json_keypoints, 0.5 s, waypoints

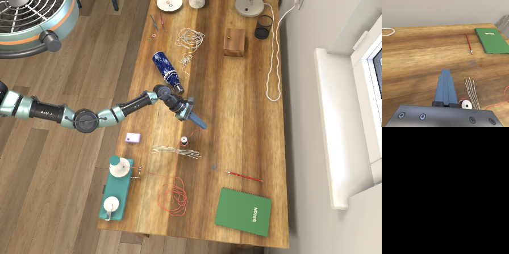R 437 576 847, 64 36 -68, 50 -87 0, 0. Camera 839 192 1954, -35 27 -90, 63 78 -1
{"arm": {"points": [360.5, 532.9, 928.8, 432.0, 585.1, 847.2, 442.0, 567.7, 847.2]}}

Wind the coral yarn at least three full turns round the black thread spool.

{"arm": {"points": [431.6, 443.0, 910.9, 502.7, 496.3, 829.6, 513.2, 478.0, 829.5]}}
